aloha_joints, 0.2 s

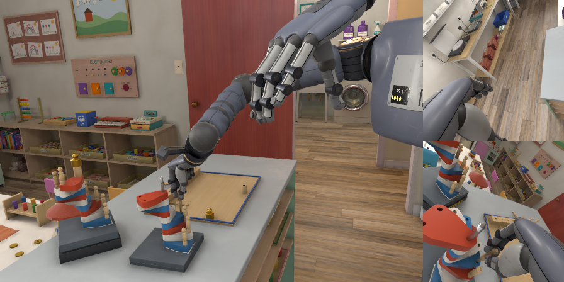R joints 73 39 -93 87 43 -102 126, 583 -311 155, 3 -9 -100, 25 -96 9, 1, tips 15 39 124, 25 55 126, 6 56 125, -10 42 56, -22 42 51. L joints 97 47 -67 114 72 -98 61, 519 178 465, 0 0 -100, -100 0 0, 96, tips 15 12 123, 21 -106 124, 4 -106 125, -13 -107 122, -28 -104 102. Torso joints 794. Base. Camera 760 546 541, -30 -92 -26, -95 32 -5
[1.693, 0.821, -1.167, 1.984, 1.253, -1.711, 1.070, 1.00, 0.015, 0.012, 0.123, 0.021, -0.106, 0.124, 0.004, -0.106, 0.125, -0.013, -0.107, 0.122, -0.028, -0.104, 0.102, 1.283, 0.673, -1.618, 1.516, 0.755, -1.774, 2.198, 0.01, 0.015, 0.039, 0.124, 0.025, 0.055, 0.126, 0.006, 0.056, 0.125, -0.010, 0.042, 0.056, -0.022, 0.042, 0.051, 0.794, 0.000, 0.000, 0.000]

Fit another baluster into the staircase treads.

[1.693, 0.820, -1.168, 1.982, 1.252, -1.711, 1.069, 1.00, 0.015, 0.012, 0.123, 0.021, -0.106, 0.124, 0.004, -0.106, 0.125, -0.013, -0.107, 0.122, -0.028, -0.104, 0.102, 1.266, 0.669, -1.621, 1.502, 0.745, -1.757, 2.202, 0.00, 0.017, 0.051, 0.120, 0.022, 0.048, 0.123, 0.006, 0.051, 0.123, -0.011, 0.042, 0.057, -0.022, 0.042, 0.051, 0.794, 0.000, 0.000, 0.000]
